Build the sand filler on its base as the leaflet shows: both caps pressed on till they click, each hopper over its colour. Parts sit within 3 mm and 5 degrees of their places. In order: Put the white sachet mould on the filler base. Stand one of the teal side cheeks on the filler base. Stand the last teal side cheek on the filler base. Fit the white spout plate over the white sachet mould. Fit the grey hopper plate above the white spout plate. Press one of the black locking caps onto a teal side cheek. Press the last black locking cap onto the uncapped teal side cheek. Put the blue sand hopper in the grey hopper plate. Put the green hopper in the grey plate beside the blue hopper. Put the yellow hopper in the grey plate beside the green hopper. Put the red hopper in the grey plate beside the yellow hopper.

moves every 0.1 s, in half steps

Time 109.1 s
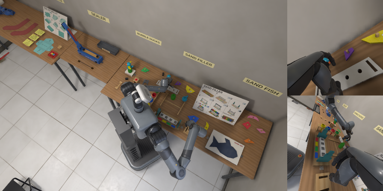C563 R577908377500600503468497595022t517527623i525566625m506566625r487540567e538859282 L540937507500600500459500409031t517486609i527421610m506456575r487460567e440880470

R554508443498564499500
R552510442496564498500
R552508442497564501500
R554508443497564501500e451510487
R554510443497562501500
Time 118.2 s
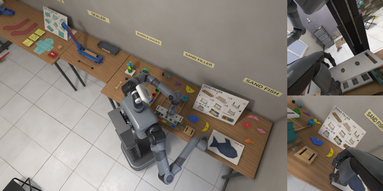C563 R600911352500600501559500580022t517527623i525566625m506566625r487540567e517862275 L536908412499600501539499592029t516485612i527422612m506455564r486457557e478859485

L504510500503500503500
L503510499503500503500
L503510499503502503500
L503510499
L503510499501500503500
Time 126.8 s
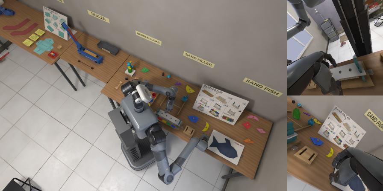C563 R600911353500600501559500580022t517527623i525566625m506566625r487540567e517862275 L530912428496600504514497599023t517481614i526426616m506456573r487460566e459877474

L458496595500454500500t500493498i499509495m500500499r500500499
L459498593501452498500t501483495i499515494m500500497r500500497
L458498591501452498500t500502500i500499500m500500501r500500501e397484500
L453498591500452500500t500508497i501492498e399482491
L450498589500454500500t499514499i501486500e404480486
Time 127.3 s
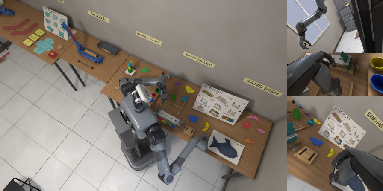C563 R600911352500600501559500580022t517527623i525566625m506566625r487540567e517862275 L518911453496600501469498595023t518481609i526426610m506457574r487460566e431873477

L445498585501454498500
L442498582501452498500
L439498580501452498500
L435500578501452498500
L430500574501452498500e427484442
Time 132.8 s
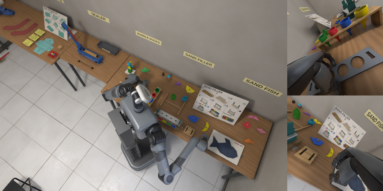C563 R600911352500600501559499580022t517527623i525566625m506566625r487540567e517862275 L470950501500600500402500519030t516486610i527423612m506456566r487459559e397871443

L498466499t503493499i500506499m500500502
L500434500m500500503r500500502
L502412495500502500500m500500502r500501502
L508402486500506500500t501492499i500507498
L519402478500512500500i499508498
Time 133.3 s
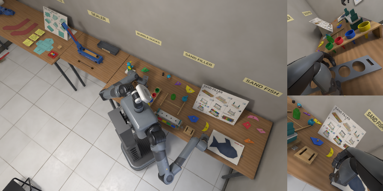C563 R600911352500600501559500580022t517527623i525566625m506566625r487540567e517862275 L470932500500600501402500521030t518485611i527422612m506456569r487459561e391865443

L533412464500524500500
L546428450497532501500t501490498i499509497
L557448435497540501500
L565464428500546500500t501489498i499511497
L568478425500548500500
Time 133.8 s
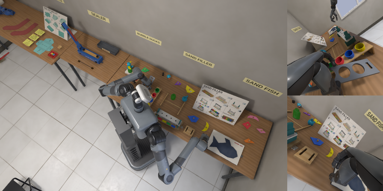C563 R600911353500600501559500580022t517527623i525566625m506566625r487540567e517862275 L482915488500600500411499546029t517485611i527422612m506456569r487459562e391861452

L569484423498548499500t501487497i499512496r500500499
L567488422498548499500e552518556
L568488421500548500500t502486497i499513496m500500499
L567488418500548500500t503485497i499514496
L562488418498548499500i499515495r500499500
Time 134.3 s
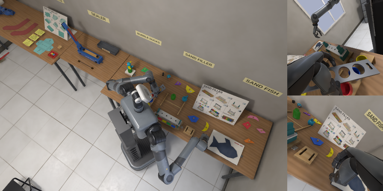C563 R600911353500600501559500580022t517527623i525566625m506566625r487540567e517862275 L503910464500600501444499583029t516485611i527422612m506456568r487459561e406865468

L560488417498548499500t503484496r500499499
L559486417499548497500t503483496i499516494m500500499
L558486414499548497500e604532526
L556488413498548499500t503482496i499518494e614532515
L557488411498548499500e617526508
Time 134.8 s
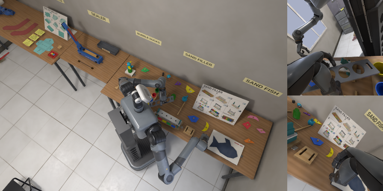C563 R600911353500600501559500580022t517527623i525566625m506566625r487540567e517862275 L519907441500600500487500599029t516485611i527422612m506456567r487458560e433872478

L555486410500546500500t503480495i499519493m500500499e621518499
L553486410500546500500e623514489
L551488413498546499500t503479494i498520492r500500499
L549492419498544499500
L542496429498538499500t503478494i498521492
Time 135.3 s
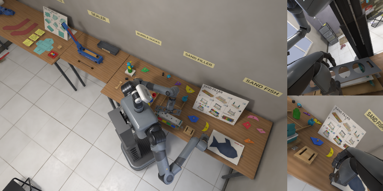C563 R600911352500600501559500580022t517527623i525566625m506566625r487540567e517862275 L534904417500600500531500595029t516485611i527422612m506456566r487458559e466875474

L526508457499522497500
L507516484499508497500t504476493i498523491m500500499
L498514499
L498508504
Lt504475492i498524489r500499499
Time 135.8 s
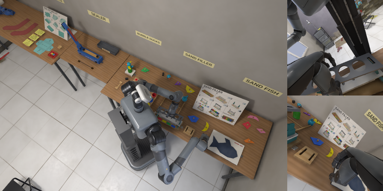C563 R600911353500600501559500580022t517527623i525566625m506566625r487540567e517862275 L537907411501600500541500591029t516485611i527422612m506456565r487458559e473875471

hold
Lt505473492i498526489m500499499
hold
Lt505472491i498527488r500500499
L501504498504500506500
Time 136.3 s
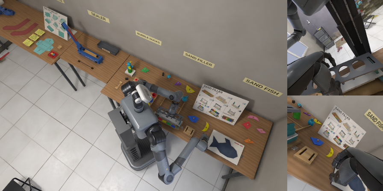C563 R600911353500600501559500580022t517527623i525566625m506566625r487540567e517862275 L537907412501600500540500592029t516485611i527422612m506455565r486457558e473875472

L503508497510500513500t505471490i498528487m500500499e529486504
L506512496512500518500e540476509
L505514498512498518500e538480504
L504512500509498515500e529484500
L503508499507500510500e523484502
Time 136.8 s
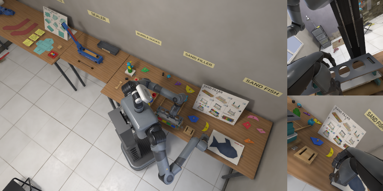C563 R600911352500600501559500580022t517527623i525566625m506566625r487540567e517862275 L538910411486599509540497592029t516485611i527422612m506455564r486457557e481871472

L501504498504500506500e517484505
Le510488507
hold
L499500502502500501500
hold
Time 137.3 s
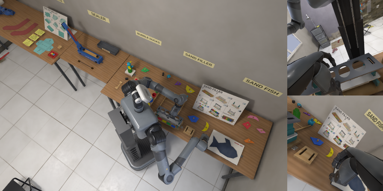C563 R600911352500600501559500580022t517527623i525566625m506566625r487540567e517862275 L538911411483598511540496592029t516485611i527422612m506455564r486457557e484868473

L500500500500500500500
hold
L497502501
L493506501502500501500
L492510503504500502500
L497510503
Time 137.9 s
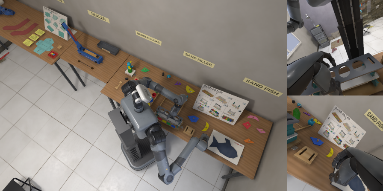C563 R600911352500600501559500580022t517527623i525566625m506566625r487540567e517862275 L537912412483598512540496592029t516485611i527422612m506455564r486457557e483868473

L500510500
L501510498
L500500500
hold
hold
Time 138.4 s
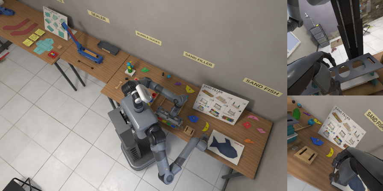C563 R600911352500600501559500580022t517527623i525566625m506566625r487540567e517862275 L537913412483598513540495592029t516485611i527422612m506455564r486457557e483868473

hold
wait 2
L500498500
L501494498
L501490498498500499500
L501490498
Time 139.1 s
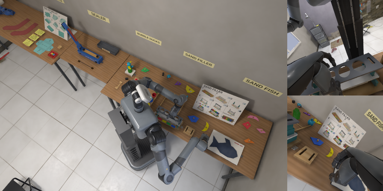C563 R600911352500600501559500580022t517527623i525566625m506566625r487540567e517862275 L537912411483598512540496592029t516485611i527422612m506455564r486457557e483868473

L500494500t506470490r500500499
L500496500
hold
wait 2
L500502500
L500504500502500501500
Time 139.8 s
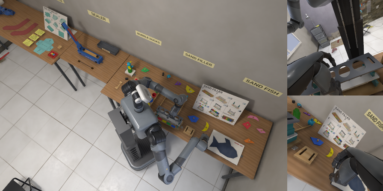C563 R600911352500600501559500580022t517527623i525566625m506566625r487540567e517862275 L537911411483598512540496592029t516485611i527422612m506455564r486457556e483868473

L500508500
L500510500
L498510499
L498510499
L500510500
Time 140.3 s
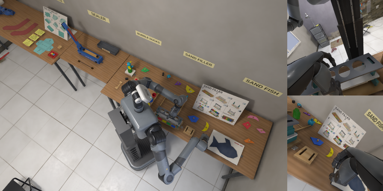C563 R600911352500600501559500580022t517527623i525566625m506566625r487540567e517862275 L537914411482598513540495592029t516485611i527422612m506455564r486457556e483869473

L500510500
L500510500
L500510500
L500510500
L500510500
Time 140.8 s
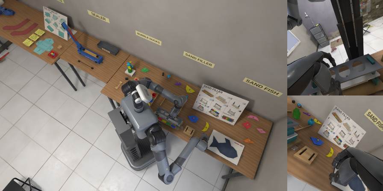C563 R600911352500600501559500580022t517527623i525566625m506566625r487540567e517862275 L537917411482598513540495592029t516485611i527422612m506455564r486457556e483869472

L500510500
L500510500
L500510500
L500510500
L500510500
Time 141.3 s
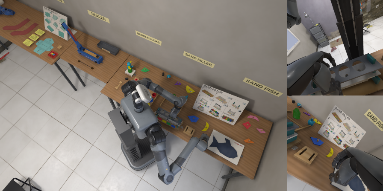C563 R600911352500600501559500580022t517527623i525566625m506566625r487540567e517862275 L537920411482598513540495591029t516485611i527422612m506455564r486457556e483870471

L500510500
L500508500
L500500500
hold
hold
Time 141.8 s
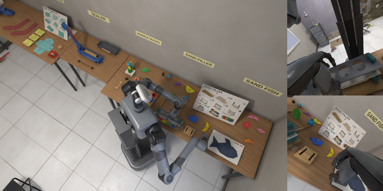C563 R600911352500600501559500580022t517527623i525566625m506566625r487540567e517862275 L537921411483598513540495591029t516485611i527422612m506455564r486457556e483870471

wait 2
L499500502
Lt506471490i498527488
Lt503486497i499514496
L500498500t500500501i500500501
Lt500501502i500499502
Lt500502503i500498503
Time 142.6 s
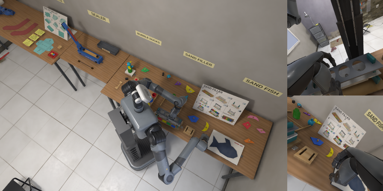C563 R600911352500600501559500580022t517527623i525566625m506566625r487540567e517862275 L537920411482598513540495592030t516485613i527422614m506455564r486457556e483870471

Lt500503504i500497504
Lt500504505i500496505
Lt500507508i501492509m500501504r500501504
Lt500511507i500493507m500502507r500502506
Li501493504m500502508r500503507
Lt501506502m500500506r500501506
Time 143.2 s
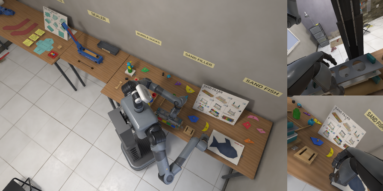C563 R600911352500600501559500580022t517527623i525566625m506566625r487540567e517862275 L537920411482598513540495592047t516497623i527410625m506457570r487460562e483870471

L500494500m500499504r500500504
L500486500i500499500
L499476502r500500501
L499468502m500500501r500500501
L500468500
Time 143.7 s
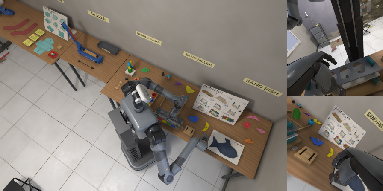C563 R600911352500600501559500580022t517527623i525566625m506566625r487540567e517862275 L537916411483598513540495592051t517500624i528408625m506456574r487460566e483869472

L500476500
L498488499
L498496499
hold
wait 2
Lt500502499i500497500m500500505
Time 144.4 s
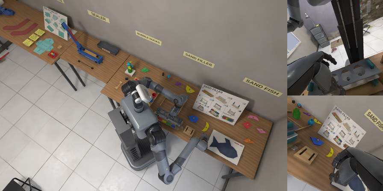C563 R600911352500600501559500580022t517527623i525566625m506566625r487540567e517862275 L537912411482598513540495592051t517500624i528408625m506456575r487460567e483868473

Lt500506499i501493500m500494524
Lt500510499i501489499m500470543
Lt500511499i501490499m500446541
Li501494499m500449523
Lm500465505
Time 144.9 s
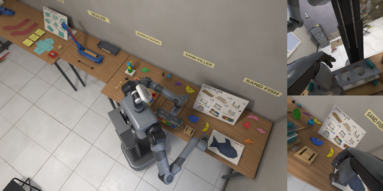C563 R600911352500600501559500580022t517527623i525566625m506566625r487540567e517862275 L537912411482598513540495592096t517513622i529394624m506403625r487460567e483868473

hold
hold
Lm500498500
hold
L500496500t500491502i500502501m500503500
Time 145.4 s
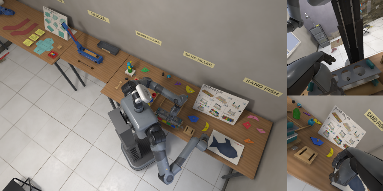C563 R600911352500600501559500580022t517527623i525566625m506566625r487540567e517862275 L537912411482598513540495592096t517512622i529394624m506393625r487460567e483868473

L499482502t500485502i499507501m500509500
L497466512500496500500t500483501i499511501m500512500
L487462540501482498500t500488500i499510500m500512500
L476468570499470497500t500489500i499507499m500512500
L467482590497462497500t500491500i499508499m500512500
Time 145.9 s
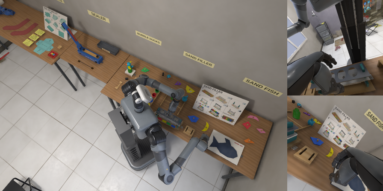C563 R600912352500600501559499580022t517527623i525566625m506566625r487540567e517862275 L534904422483598509525495597064t517490624i528409625m506411625r487460567e476867479

L465496600498456495500t500491500i499510500m500512500
L464504602500454496500i499511500m500510500
L464506602500454496500i499506500m500505500
L466504603500454496500i500505500m500503500
L465504605500454496500t500498500i500502500m500502500e397474509
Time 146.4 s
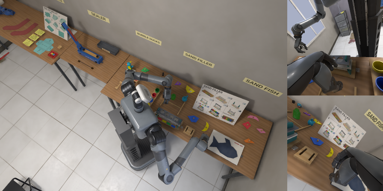C563 R600911352500600501559499580022t517527623i525566625m506566625r487540567e517862275 L524905450485599501481496598045t517483624i526421625m506423625r487460567e446861490

L466504603502456496500t501486498i499508499m500508498r500500498
L466504603502456496500t500497500i500503500m500502500r500499500
L466504603502454496500t500503500i500501500m500498500r500500501
L466506601502454496500i500498500m500496501r500500501
L466504601502456495500
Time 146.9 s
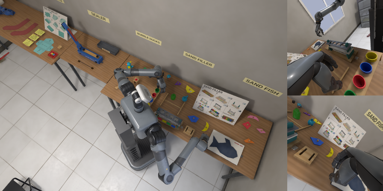C563 R600911352500600501559499580022t517527623i525566625m506566625r487540567e517862275 L514906478490599496442497581041t517482623i526424625m506424624r487460567e422853489

L466504603502456495500i500499500
L466504603504454495500
L466504603505454498500
L466504603503454497500
L466504603504454495500
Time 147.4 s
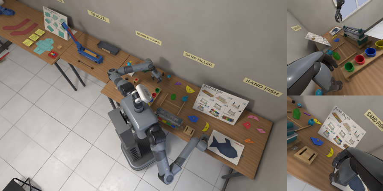C563 R600911352500600501559499580022t517527623i525566625m506566625r487540567e517862275 L504907506496600496413498549042t517482623i526424625m506424625r487460567e409848484

L466506603506454496500
L466504601505456498500
L469504596503458497500
L474502585503462497500
L480502561503472497500
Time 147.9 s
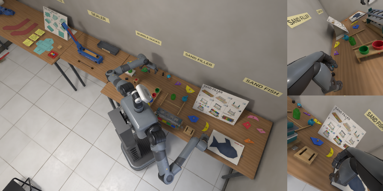C563 R600911353500600501559500580022t517527623i525566625m506566625r487540567e517862275 L496908531500600499401500513042t517482623i526424625m506424625r487460567e405849481

L488502536503484499500
L495502515
L498500504502498501500
hold
hold
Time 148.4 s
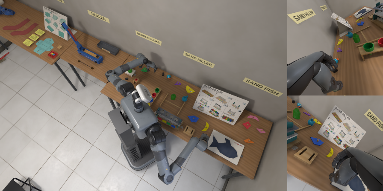C563 R600911352500600501559500580022t517527623i525566625m506566625r487540567e517862275 L495909534500600500400500508042t517482623i526424625m506424625r487460567e405849481

B501500499
L500500500 B510500493
B524500481
B537499469
R512506503 B541499465
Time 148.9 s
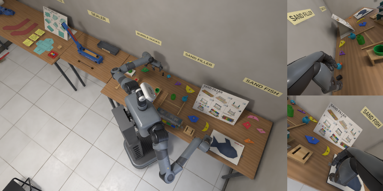C563 R606911350501600501563499578022t517527623i525566625m506566625r487540567e520862277 L509908537501600500401501512042t517482623i526424625m506424625r487460567e418849487

L512504502 B535499472
R499500497 L501498498 B521500485
R489494496 L487494496
hold
hold
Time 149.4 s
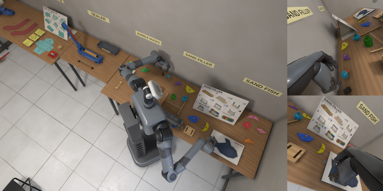C563 R614911347500600501567500574022t517527623i525566625m506566625r487540567e523862278 L528909539500600500402500518042t517482623i526424625m506424625r487460567e434849495

L502500501
hold
hold
hold
hold
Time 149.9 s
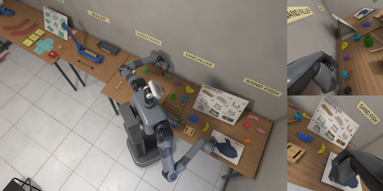C563 R614911347500600501567500574022t517527623i525566625m506566625r487540567e524862278 L527909539500600500402500518042t517482623i526424625m506424625r487460567e433849495

hold
L501504503
L500516506
L496532513
L491556522
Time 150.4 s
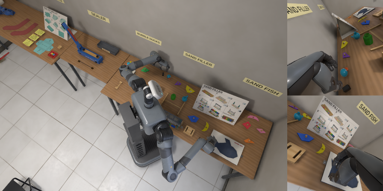C563 R614911347500600501567500574022t517527623i525566625m506566625r487540567e524862278 L527912540500600500402500518042t517482623i526424625m506424625r487460567e434850494

L488574532
L488582532
L489578528
L493556517
L496532505
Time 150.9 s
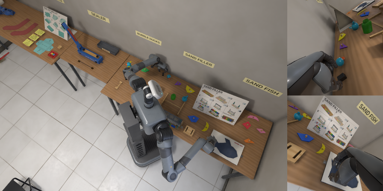C563 R614911347500600501567500574022t517527623i525566625m506566625r487540567e524862278 L524932547500600499402500518042t517482623i526424625m506424625r487460567e442858494

L500514500
L501506498
hold
hold
L497500501502498501500
